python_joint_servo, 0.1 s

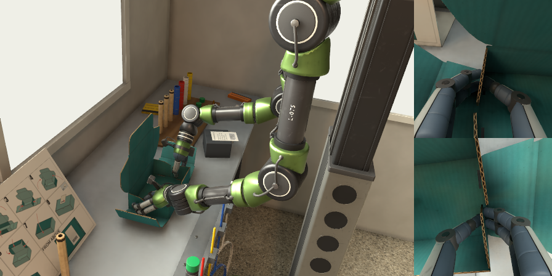R joints -4 -4 80 42 -72 79, 438 -128 32, 12 0 -99, 0 -100 0, 0, tips 0 -6 144, 12 7 145, -12 8 147. L joints -13 -10 69 88 -30 11, 499 95 31, 80 0 -60, 0 -100 0, 0, tips 0 5 143, 12 -8 146, -12 -9 147. Torso joints 808. Base. Camera 69 1042 920, 19 -84 -51, -96 -27 9
right.servo_j([-0.069, -0.076, 1.402, 0.731, -1.249, 1.385])
right.gripper.move(0.000)
right.move_thumb(0.000, -0.006, 0.144)
right.move_index(0.012, 0.007, 0.145)
right.move_middle(-0.012, 0.008, 0.147)
left.servo_j([-0.223, -0.174, 1.206, 1.531, -0.517, 0.195])
left.gripper.move(0.000)
left.move_thumb(0.000, 0.005, 0.143)
left.move_index(0.012, -0.008, 0.146)
left.move_middle(-0.012, -0.009, 0.147)
torso.move(0.808)
base.move(0.000, 0.000, 0.000)

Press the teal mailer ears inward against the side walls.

right.servo_j([-0.068, -0.072, 1.394, 0.734, -1.248, 1.387])
right.move_thumb(0.000, 0.016, 0.132)
right.move_index(0.012, -0.008, 0.138)
right.move_middle(-0.012, -0.018, 0.132)
left.servo_j([-0.226, -0.163, 1.144, 1.709, -0.515, -0.016])
left.move_thumb(0.000, -0.015, 0.131)
left.move_index(0.012, 0.011, 0.137)
left.move_middle(-0.012, 0.012, 0.136)
